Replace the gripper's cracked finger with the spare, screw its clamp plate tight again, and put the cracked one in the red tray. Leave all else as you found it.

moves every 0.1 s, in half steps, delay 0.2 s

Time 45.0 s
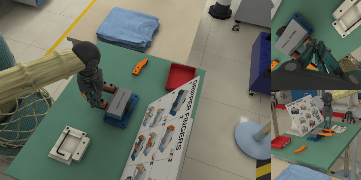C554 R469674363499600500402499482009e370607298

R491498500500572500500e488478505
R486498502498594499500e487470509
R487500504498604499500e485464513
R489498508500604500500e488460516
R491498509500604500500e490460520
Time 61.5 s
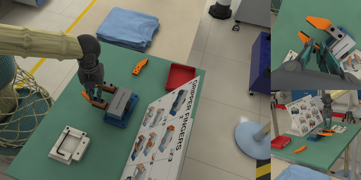C554 R469675371500600500597500476016e366567337

R508498493500592500500e504476564
R504498496500558500500e503482553
R504500497500530500500
R500500500
hold
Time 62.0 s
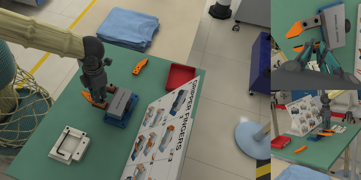C554 R471675369500600500557500418016e367561353

hold
R498498504498484499484
R497498505498462499500
R492500507500428500500
R487500507502398501500e495526426
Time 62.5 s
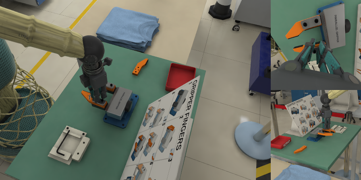C554 R471675370500600499567499426009e367561352

R486500506502382501500e494536410
R486500502502380501500e495542411
R485500499501380503500e498546414
R487500496501380503500e499548417
R490500493501384503500e500550424
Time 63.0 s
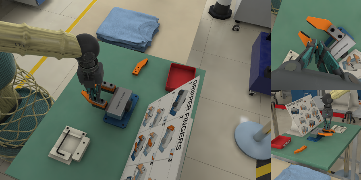C554 R467675371501600499598499521008e365570331

R492500489501386503500e499552430
R495500488502388501500e500552437
R497500487502388501500e502550443
R502500487502390501500e505550449
R504500487502392501500e506550456
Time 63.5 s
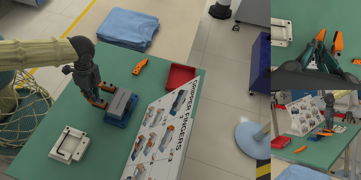C554 R464675368500600500528500596008e364583313

R508500488500392500500e506550461
R510500489501394498500e508548466
R511500492503396499500e510544471
R514500494500396500500e512542477
R515500496501396498500e514542480
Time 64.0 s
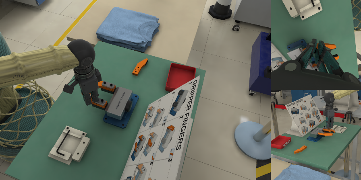C554 R465674364499600500435499576008e366596303

R516500499503394499500e515542483
R517500502503396499500e515538487
R513500504501414498500e513532491
R510500507501440498510
R505500507501476498508
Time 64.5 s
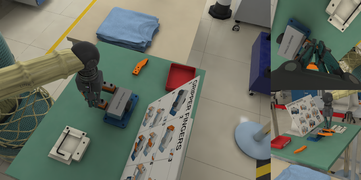C554 R468674363499600500400499493008e369606299

R500500504500512500500
R493500501500550500500
R488500501501582498500e487476504
R486500502501600498500e486470506
R487500504500604500500e487464513
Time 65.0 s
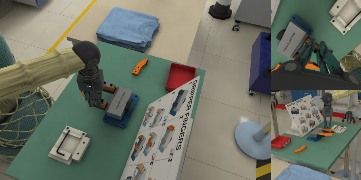C554 R468675364500600500401500516016e368603299

R489498508500604500500e490460520
R490498511500604500500e490460524
R492498512500606500500e492456530
R494500513500606500500e495456533
R497498514498608499500e496454538
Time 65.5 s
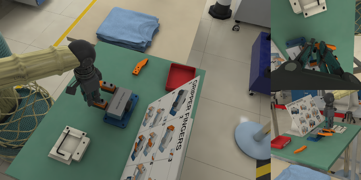C554 R465675366500600501458500591016e365593305

R500498513498608499500e496454543
R503498513500608500500e498454548
R506500514500610500500e501452552
R509500513500612500500e503452557
R511498510500614500500e502452564
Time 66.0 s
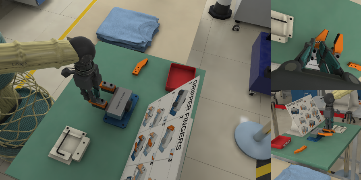C554 R465675369500600500555500584016e365580317

R512498508498618499500e501454570
R513498504498618499500e502456572
R514500503498620499500e504458578
R514500498499620497500e503460580
R513500496499618497500e504464582
